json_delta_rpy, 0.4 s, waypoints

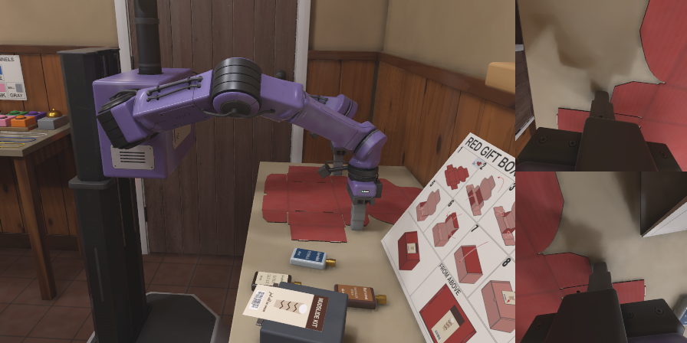R 601 -202 792, 0 0 -100, 2 -100 0, 0. L 597 181 792, 0 0 -100, 1 -100 0, 0. Base. Camera 416 -1096 1245, -6 94 -34, 100 7 2

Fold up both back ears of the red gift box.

{"right": {"position": {"x": -0.3, "y": 11.2, "z": -4.2}, "rotation": {"roll": 0.1, "pitch": 0.2, "yaw": 0.1}}, "left": {"position": {"x": -0.4, "y": -11.4, "z": -3.2}, "rotation": {"roll": 0.0, "pitch": 0.3, "yaw": -0.1}}, "base": {"forward": -0.1, "left": 0.0, "turn_left": 0.0}}
